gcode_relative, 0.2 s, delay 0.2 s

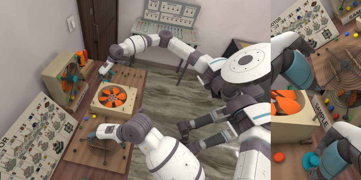R 859 -399 856, 0 0 -100, 87 50 0, 24, tips 21 27 153, 22 88 155, 9 54 93. L 863 164 1017, 0 0 -100, -94 34 0, 119, tips 22 14 152, 30 -130 154, 6 -130 154. Base. Camera 860 443 1697, -20 -64 -74, -98 17 11

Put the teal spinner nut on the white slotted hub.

T1 G91 G1 X0.0 Y0.0 Z0.0 A0.0 B0.0 C0.0 S15.1
T1 M100 (thumb) 0.0 4.0 0.0
T1 M100 (index) 0.0 -3.0 0.0
